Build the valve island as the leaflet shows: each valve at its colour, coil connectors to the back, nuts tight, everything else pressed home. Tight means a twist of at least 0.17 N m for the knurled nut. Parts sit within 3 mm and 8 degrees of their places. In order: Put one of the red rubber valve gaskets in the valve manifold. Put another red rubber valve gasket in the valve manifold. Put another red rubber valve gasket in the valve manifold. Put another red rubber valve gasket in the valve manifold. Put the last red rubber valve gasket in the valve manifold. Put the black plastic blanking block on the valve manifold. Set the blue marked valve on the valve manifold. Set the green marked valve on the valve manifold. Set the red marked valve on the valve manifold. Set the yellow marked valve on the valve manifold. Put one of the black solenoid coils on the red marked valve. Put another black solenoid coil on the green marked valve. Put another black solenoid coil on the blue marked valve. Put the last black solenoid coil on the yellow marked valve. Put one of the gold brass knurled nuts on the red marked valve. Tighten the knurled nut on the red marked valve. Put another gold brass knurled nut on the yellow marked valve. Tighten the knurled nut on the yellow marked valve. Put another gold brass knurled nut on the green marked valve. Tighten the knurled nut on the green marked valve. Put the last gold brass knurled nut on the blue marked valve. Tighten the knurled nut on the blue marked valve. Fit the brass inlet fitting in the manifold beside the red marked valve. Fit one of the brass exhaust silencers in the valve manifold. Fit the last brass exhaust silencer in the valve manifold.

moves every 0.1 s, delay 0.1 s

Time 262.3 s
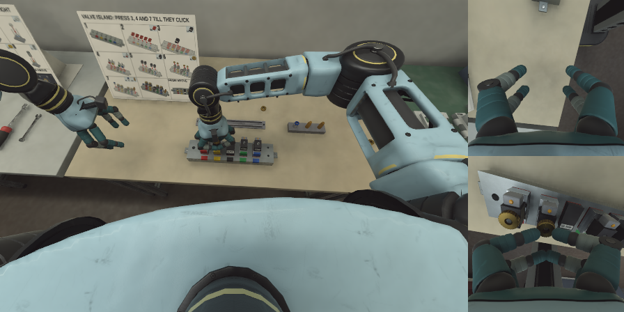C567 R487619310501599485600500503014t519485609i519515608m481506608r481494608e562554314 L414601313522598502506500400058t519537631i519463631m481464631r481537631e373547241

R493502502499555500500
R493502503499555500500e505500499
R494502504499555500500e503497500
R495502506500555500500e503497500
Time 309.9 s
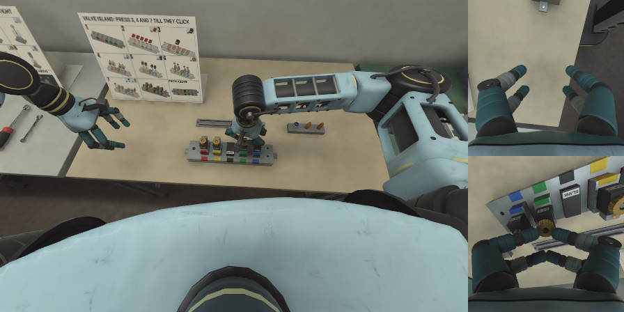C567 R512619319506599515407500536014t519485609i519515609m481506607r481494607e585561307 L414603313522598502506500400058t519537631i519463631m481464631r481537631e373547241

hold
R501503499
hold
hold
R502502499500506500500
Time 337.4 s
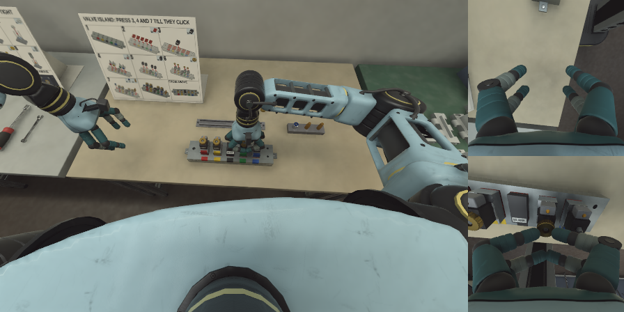C567 R511621309501599484600500506014t519485609i519515609m481506608r481494608e585571304 L414603313522598502506500400058t519537631i519463631m481464631r481537631e373547241

Ri500492496m500495497r500505497
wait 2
R500502499500506500500
R499502499500514500500
R497502499500528500500i500493496m500497497r500503497
R494502500500542501500t500504498
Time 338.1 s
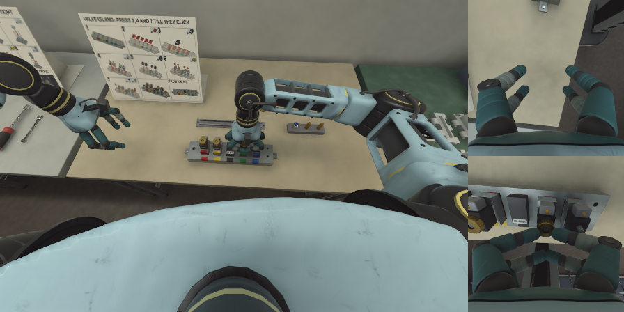C567 R510621309500599484600500498014t519485609i519515609m481506608r481494608e585572304 L414603313522598502506500400058t519537631i519463631m481464631r481537631e373547241

R493502501500553501500
R492502503499560501500i500494497m500497498r500503498
R492502505499563500500
R493502506499565500500
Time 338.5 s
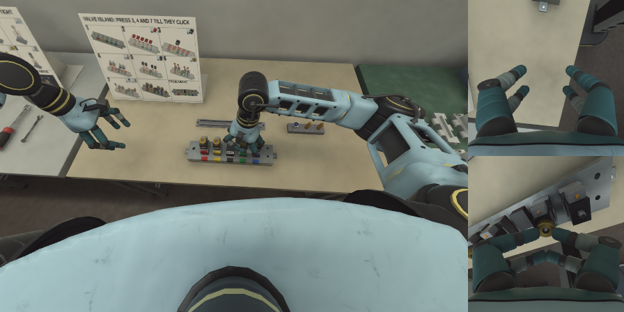C567 R507621310490599488579500439014t519485609i519515609m481506608r481494608e587574302 L414603313522598502506500400058t519537631i519463631m481464631r481537631e373547241

R494502508500565501500
R496502509500565501500
R498502510500565501500
R500502510500565501500
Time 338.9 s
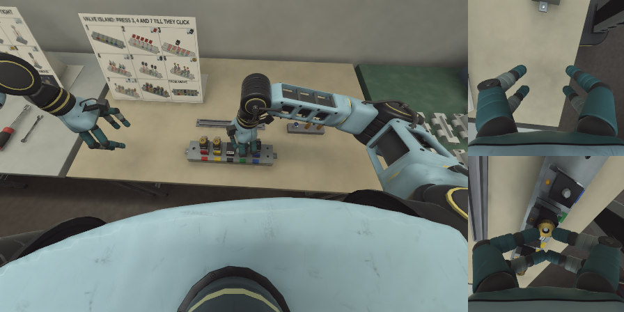C567 R505621312485599496530500405014t519485609i519515609m481506608r481494608e588576301 L414603313522598502506500400058t519537631i519463631m481464631r481537631e373547241

R502502510500565501500
R503502510500565501500
R505502509500563501500
R506502508500559501500
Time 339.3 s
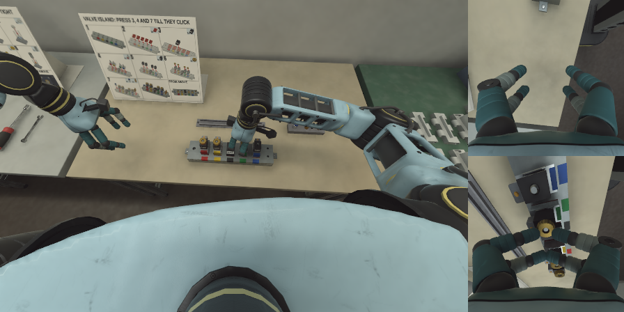C567 R506621316486599507455500411014t519485609i519515609m481506608r481494608e587580299 L414603313522598502506500400058t519537631i519463631m481464631r481537631e373547241

R506502506500547501500
R505502503500534500500
R504502502500520500500
hold
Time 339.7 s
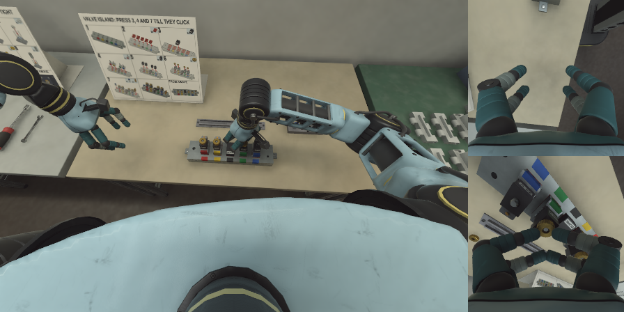C567 R507621318490599512423500436014t519485609i519515609m481506608r481494608e586583298 L414603313522598502506500400058t519537631i519463631m481464631r481537631e373547241

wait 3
R502501499t500503499i500495498m500498499r500502499
Rt500501499i500498499m500499499r500501499
R501500499t500499500i500501500m500501500r500499500
Rt500496500i500503500m500503500r500497500
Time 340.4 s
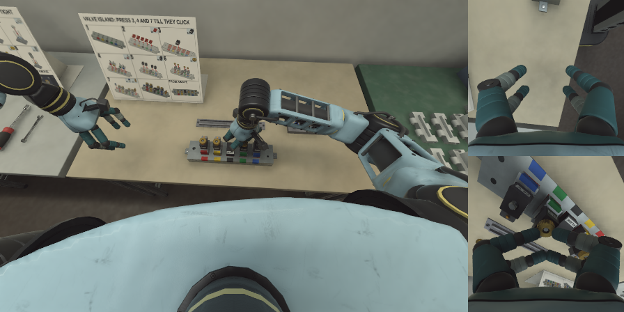C567 R507621318491599513419500441014t519485609i519515609m481507608r481493608e586583298 L414603313522598501506500400058t519537631i519463631m481464631r481537631e373547241

R500500499501493500500t500494500i500506500m500505500r500495500
R499500498501484500500t500493500i500510500m500513500r500487500
R497500495500467500500t500496500i500506500m500512501r500488501
R495499492500451500500t500499500i500502500m500510501
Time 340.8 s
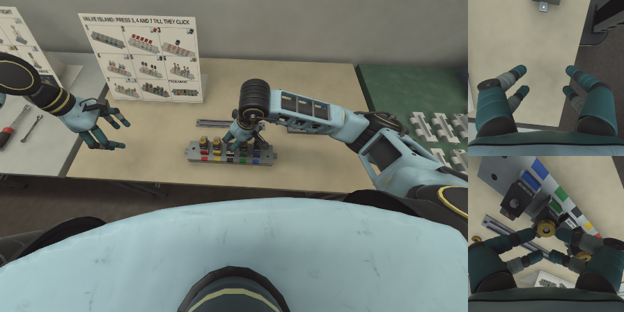C567 R507621318489599512429501430028t519478609i519523609m481516609r481483609e586582298 L414603313522598502506500400058t519537631i519463631m481464631r481537631e373547241

R495499490500438501500i500499500r500495500
R497499488500430501500
R499500487500427500500r500499500
R502499487500425500500
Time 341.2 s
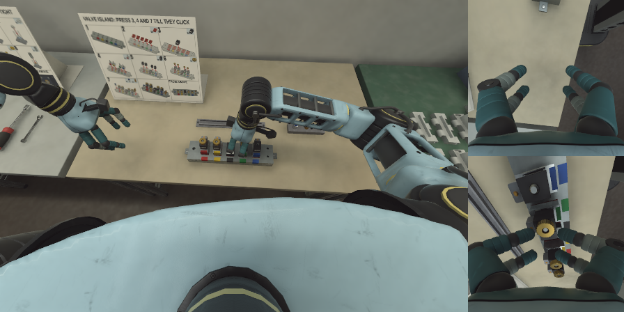C567 R505621315485599503481500402027t519479609i519522609m481521609r481479609e588580299 L414603313522598502506500400058t519537631i519463631m481464631r481537631e373547241

R504500487500425500500
R506499488499424500500
R509500489499424500500
R511499491499425500500
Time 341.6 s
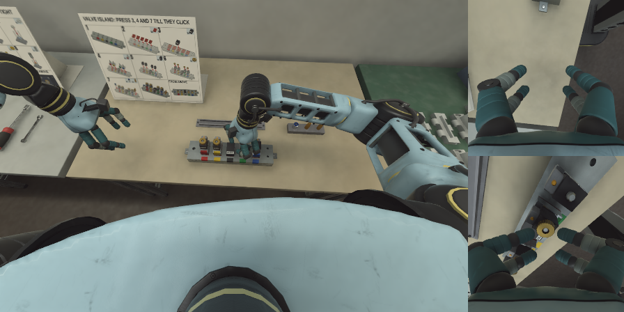C567 R506621311488599491558500419027t519479609i519522609m481521609r481479609e588576301 L414603313522598502506500400058t519537631i519463631m481464631r481537631e373547241

R512500493500427501500
R512499496500432501500
R510500497500445500500
R508499499500461500500
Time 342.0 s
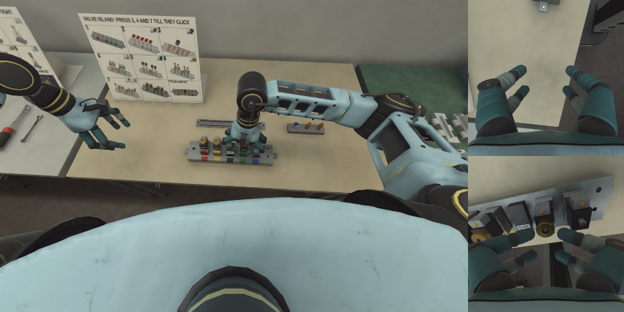C567 R509621309497599484599500483027t519479609i519522609m481521609r481479609e586573303 L414603313522598502506500400058t519537631i519463631m481464631r481537631e373547241

R505500499500477500500
hold
hold
hold
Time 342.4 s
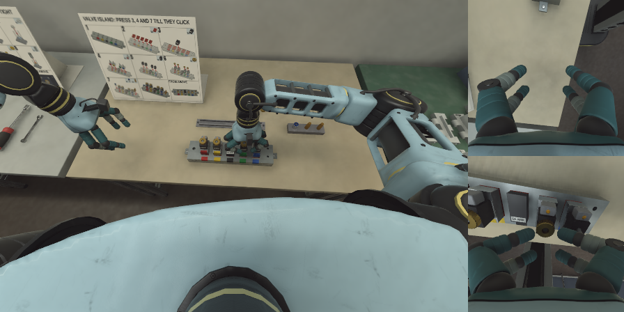C567 R511621308501599484599500510027t519479609i519522609m481521609r481479609e585571304 L414603313522598502506500400058t519537631i519463631m481464631r481537631e373547241

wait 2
Rt500505500i500495500m500495500r500505500
hold
Rt500505500i500495500m500495500r500505500
Rt500505500i500495500m500495500r500505500
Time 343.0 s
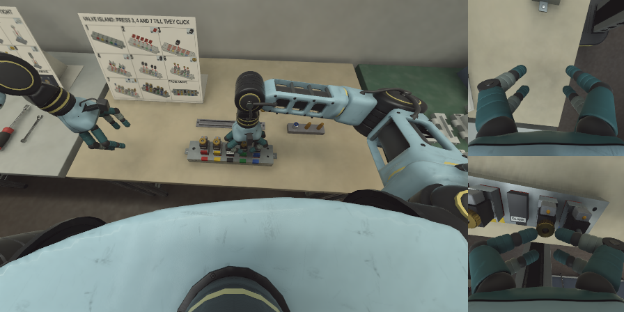C567 R511621309502599484599500510019t519483609i519518609m481518609r481482609e585571304 L414603313522598502506500400058t519537631i519463631m481464631r481537631e373547241

Rt500505500i500495500m500495500r500505500
Rt500499500i500495500m500495500r500505500
Ri500501500m500495500r500505500
Rm500495500r500505500
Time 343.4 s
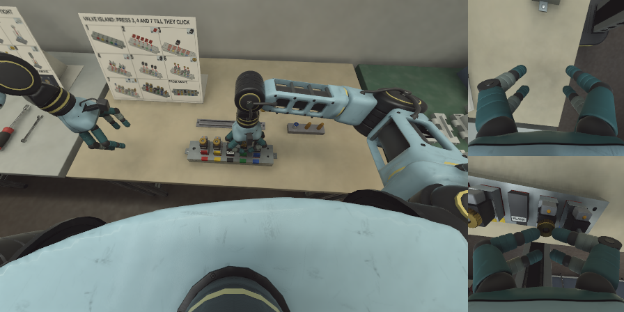C567 R511621309501599484599500510014t519484609i519514609m481512609r481488609e586571304 L414603313522598502506500400058t519537631i519463631m481464631r481537631e373547241

Ri500501500m500495500r500505500
Rm500495500r500505500
Rm500497500r500503500
Rt500502499i500497498m500499498r500501498
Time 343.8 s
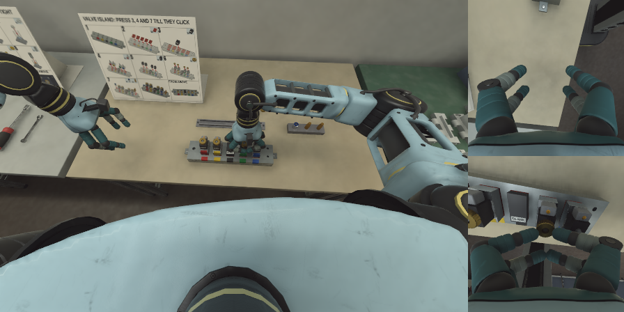C567 R511621309501599484599500510016t519483609i519516609m481507609r481493609e586571304 L414603313522598502506500400058t519537631i519463631m481464631r481537631e373547241

Rt500503498i500495497m500498497r500502497
hold
Rt500503499i500496498m500497498r500503498
R501501499i500495498m500496498r500503498
Rt500504498i500494497m500496497r500504498
hold
Rm500496497r500504497
Ri500493496
Rr500504497
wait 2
R500501499499507500500
R498501499499516500500i500494497r500503498
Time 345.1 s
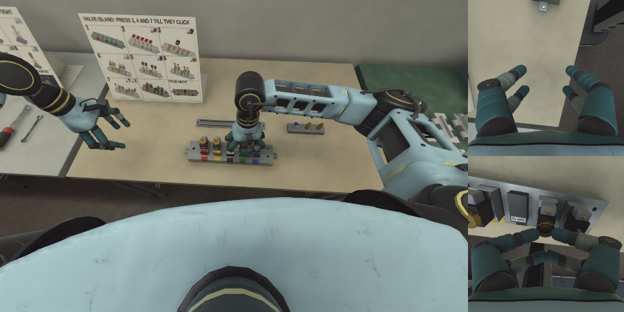C567 R511621309501599485599500510014t519485608i519514608m481506608r481494607e585571304 L414603313522598502506500400058t519537631i519463631m481464631r481537631e373547241

R495501499500533500500
R493502500500547500500m500497498
R491502501500559500500i500495497
R491502503500566500500
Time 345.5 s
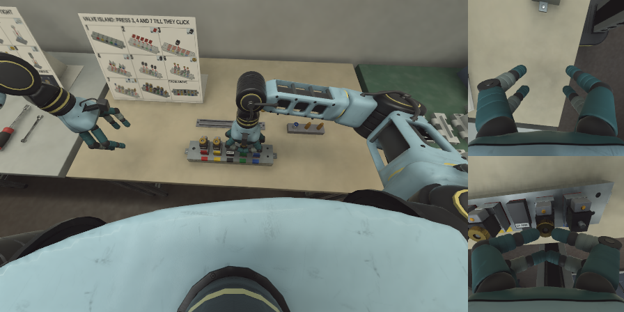C567 R509621309495599485595500468014t519485608i519514608m481506608r481494607e586573303 L414603313522598502506500400058t519537631i519463631m481464631r481537631e373547241

R491501505500569500500
R492501507500570501500t500503499
R494501509500570501500
R496501510500570501500
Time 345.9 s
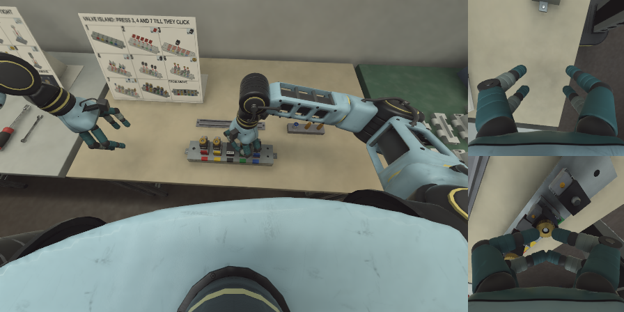C567 R506621311487599492556500417014t519485608i519515608m481506608r481494607e587575301 L414603313522598501506500400058t519537631i519463631m481464631r481537631e373547241

R498501510500569501500
R500501510500565501500
R502501508500553501500
R502501506500539501500
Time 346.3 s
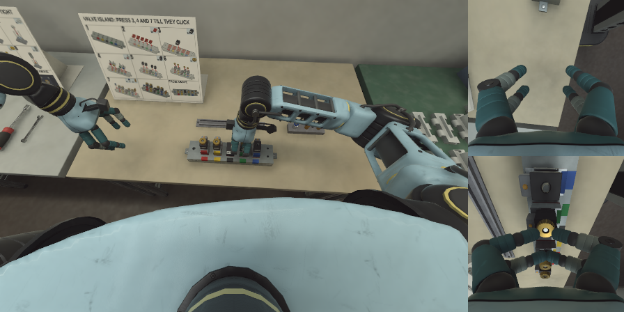C567 R505621315485599504480500402014t519485608i519515608m481506608r481494607e588579299 L414603313522598502506500400058t519537631i519463631m481464631r481537631e373547241

R502501503500523501500
hold
hold
hold
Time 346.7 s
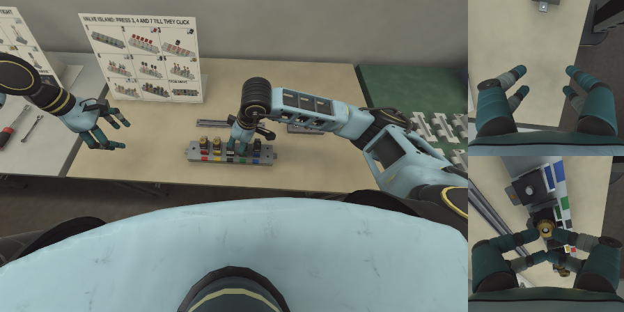C567 R505621316485599506462500408014t519485608i519515608m481506608r481494607e588580299 L414603313522598502506500400058t519537631i519463631m481464631r481537631e373547241

R501501499500501500500
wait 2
R501502499t500504498i500493497m500496497r500504498
Rt500506496i500490494m500492494r500507495
R501503500500503501500t500508495i500487492m500490492r500510493
R502503500500507501500
R502503502500515501500
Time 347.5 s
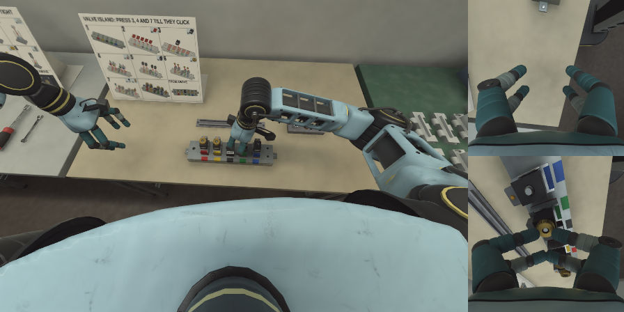C567 R505621316486599507461500408013t519485608i519514608m481505607r481495607e587580299 L414603313522598502506500400058t519537631i519463631m481464631r481537631e373547241

R503503502500522500500r500509493
R504503503500527500500
R504503503500530500500
R505503503500531500500
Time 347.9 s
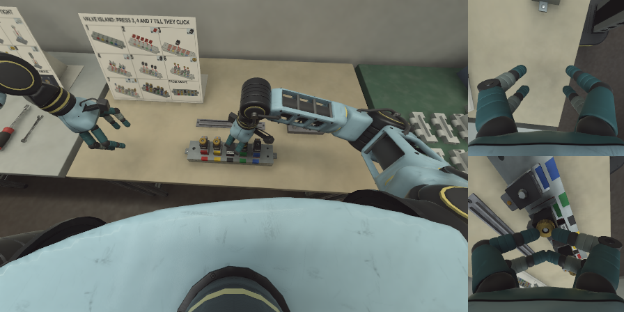C567 R506621317487599509441500419013t519485608i519514608m481505607r481495607e587582298 L414603313522598502506500400058t519537631i519463631m481464631r481537631e373547241

R505503503501530501500
R504502502501524501500
R504502501501518501500
R503503500500511500500
